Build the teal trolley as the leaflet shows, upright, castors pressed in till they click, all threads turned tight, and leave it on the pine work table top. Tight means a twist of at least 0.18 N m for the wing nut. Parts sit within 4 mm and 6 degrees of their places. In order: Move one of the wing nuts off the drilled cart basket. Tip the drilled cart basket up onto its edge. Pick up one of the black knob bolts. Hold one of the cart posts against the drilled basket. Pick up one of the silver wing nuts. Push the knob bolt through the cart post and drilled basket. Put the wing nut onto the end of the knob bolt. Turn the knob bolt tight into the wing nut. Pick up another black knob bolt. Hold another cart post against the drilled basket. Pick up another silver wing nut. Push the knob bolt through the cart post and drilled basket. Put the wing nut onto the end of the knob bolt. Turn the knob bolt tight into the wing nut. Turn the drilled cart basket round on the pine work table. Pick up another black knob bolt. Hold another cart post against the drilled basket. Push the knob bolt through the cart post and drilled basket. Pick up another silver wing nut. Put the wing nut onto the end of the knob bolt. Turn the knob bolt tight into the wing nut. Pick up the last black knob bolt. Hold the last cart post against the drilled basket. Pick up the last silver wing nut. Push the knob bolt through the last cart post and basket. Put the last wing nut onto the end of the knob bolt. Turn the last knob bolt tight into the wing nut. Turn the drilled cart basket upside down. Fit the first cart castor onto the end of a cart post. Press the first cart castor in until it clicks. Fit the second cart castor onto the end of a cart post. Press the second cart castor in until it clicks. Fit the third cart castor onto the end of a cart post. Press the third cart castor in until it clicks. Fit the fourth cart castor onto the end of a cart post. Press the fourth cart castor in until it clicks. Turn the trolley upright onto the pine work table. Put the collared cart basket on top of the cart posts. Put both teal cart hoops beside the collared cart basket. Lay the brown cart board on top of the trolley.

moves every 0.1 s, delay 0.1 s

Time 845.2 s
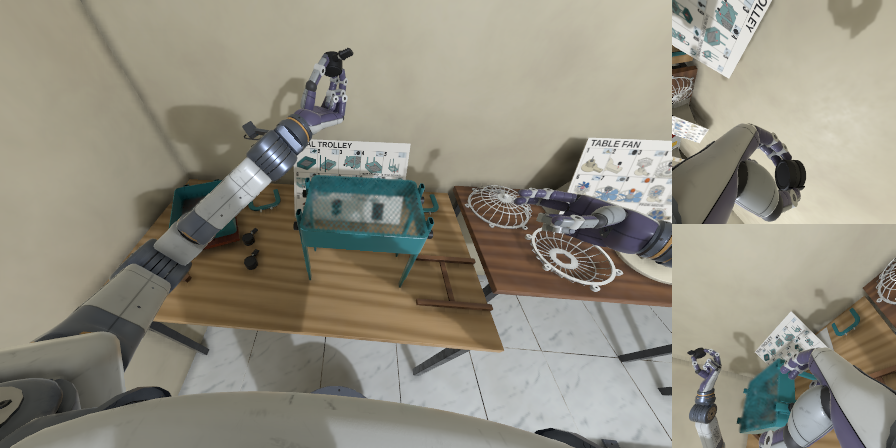C550 R590570315401500511510533594079t515500624i524593625m506594626r490540566l478539560e631589208 L498535379536419546449441437034t515478624i523430625m505428625r490457556l478458551e411598299 E505549

R499499495 L525485482512509510500
R500500499500499500500 L525487481512508511500
L525489481512508511500
L525491481511509511500
L524493481511509511500
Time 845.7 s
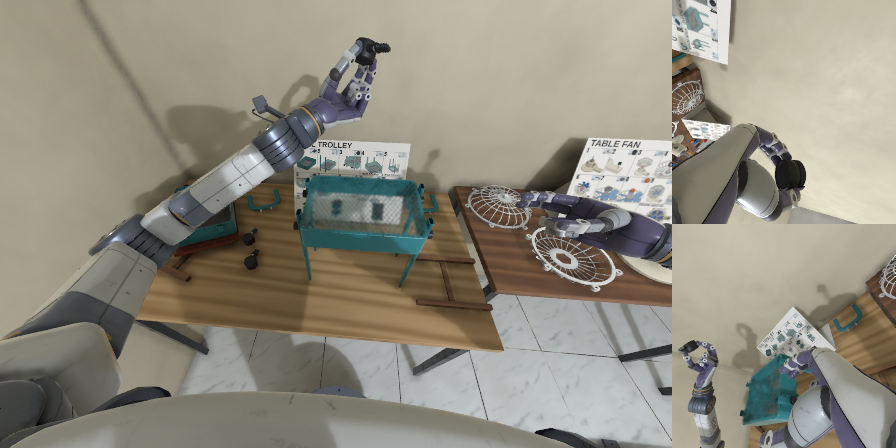C550 R589570313400500508507534594079t515500624i524593625m506594626r490540566l478539560e630590207 L513528368557421521450446432034t514478624i523430625m505428625r490457556l478458551e408586305 E505549

L523495481511508512500
L522498482511508512500
L522500483511507512500
L522502484511507512500
L522504484511507513500
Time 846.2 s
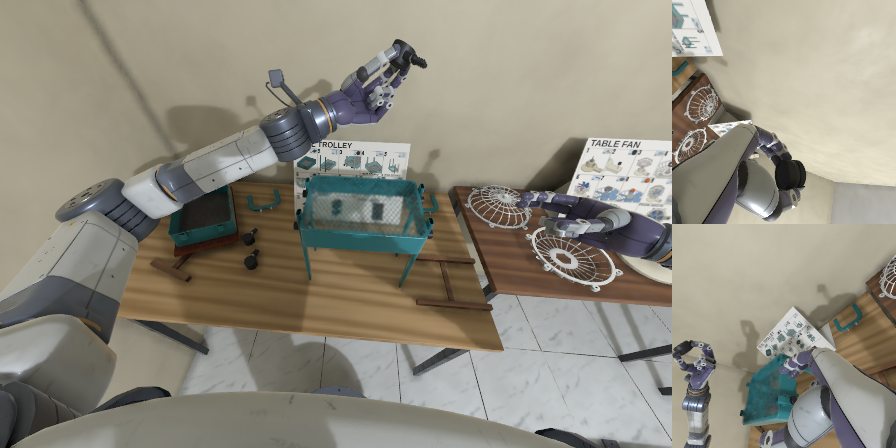C550 R589570313400500508507534594079t515500624i524593625m506594626r490540566l478539560e630590207 L526527357574433496451450428034t514478624i523430625m505428625r490457556l478458551e406569310 E505549

L521506485511507513500
L521508486511506513500
L520510488511505513500
L518511489512505513500
L517513490512504513500
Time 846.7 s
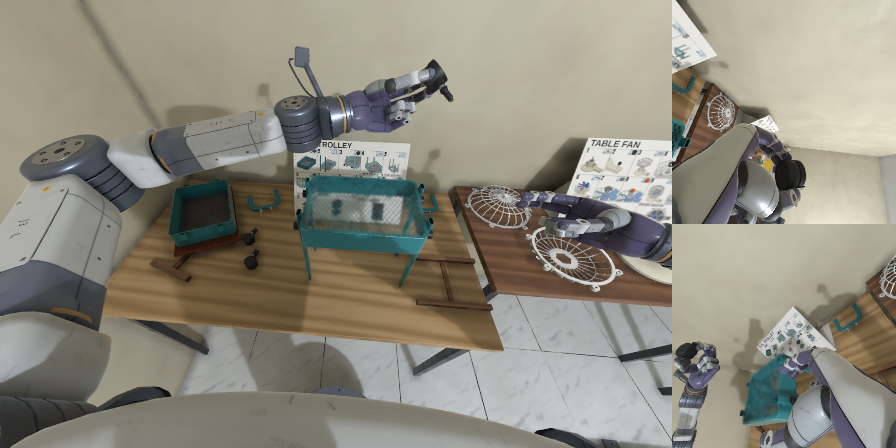C550 R589570313400500508507534594079t515500624i524593625m506594626r490540566l478539560e630590207 L537532349586456475454454424034t514478624i523430625m505428625r490457556l478458551e408552313 E505549

L516515493512503513500
L515516494512502513500
L514517496512501513500
L512518498512501513500
L511519499512500514500
